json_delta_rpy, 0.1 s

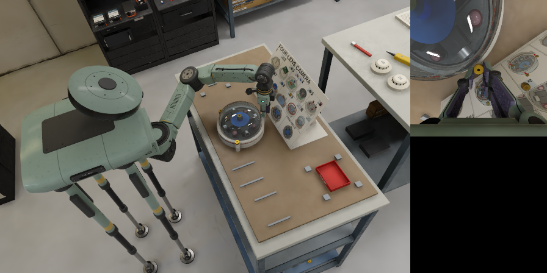R 743 30 87, 0 0 -100, 61 79 0, 18. Base. Camera 303 -905 1312, 9 60 -80, 94 -32 -14

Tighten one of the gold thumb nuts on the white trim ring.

{"arm": {"grip": 0.27}}
